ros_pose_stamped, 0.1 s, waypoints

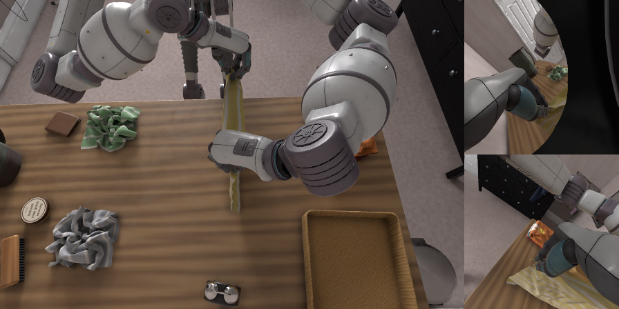R 483 159 1076, 0 0 -100, -3 100 0, 0, tips 21 47 153, 31 64 155, 3 60 154. L 785 161 1108, -7 -17 -98, 31 93 -18, 0, tips 21 -48 154, 30 -63 154, 11 -63 156. Base. Camera 1000 196 1641, -41 -6 -91, -1 100 -6
right_pose: {position: {x: 0.4834, y: 0.1591, z: 1.0759}, orientation: {x: 0.016, y: -1.000, z: -0.001, w: 0.001}}
right_gripper: {position: 0.0000}
right_thumb: {thumb_x: 0.0207, thumb_y: 0.0472, thumb_z: 0.1533}
right_index: {index_x: 0.0306, index_y: 0.0642, index_z: 0.1555}
right_middle: {middle_x: 0.0033, middle_y: 0.0604, middle_z: 0.1537}
left_pose: {position: {x: 0.7851, y: 0.1607, z: 1.1080}, orientation: {x: -0.161, y: -0.983, z: 0.091, w: 0.018}}
left_gripper: {position: 0.0000}
left_thumb: {thumb_x: 0.0208, thumb_y: -0.0479, thumb_z: 0.1541}
left_index: {index_x: 0.0303, index_y: -0.0628, index_z: 0.1544}
left_middle: {middle_x: 0.0111, middle_y: -0.0628, middle_z: 0.1557}
base: {forward: 0.0000, left: 0.0000, turn_left: 0.000}

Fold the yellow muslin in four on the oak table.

right_pose: {position: {x: 0.4839, y: 0.1413, z: 1.0589}, orientation: {x: 0.016, y: -1.000, z: 0.004, w: -0.001}}
right_thumb: {thumb_x: 0.0265, thumb_y: 0.0859, thumb_z: 0.1354}
right_index: {index_x: 0.0278, index_y: 0.0353, index_z: 0.1414}
right_middle: {middle_x: 0.0066, middle_y: 0.0501, middle_z: 0.1474}
left_pose: {position: {x: 0.7849, y: 0.1440, z: 1.0919}, orientation: {x: -0.150, y: -0.984, z: 0.098, w: 0.020}}
left_thumb: {thumb_x: 0.0260, thumb_y: -0.0892, thumb_z: 0.1343}
left_index: {index_x: 0.0281, index_y: -0.0405, index_z: 0.1427}
left_middle: {middle_x: 0.0066, middle_y: -0.0483, middle_z: 0.1473}
base: {forward: -0.0002, left: 0.0008, turn_left: 0.000}
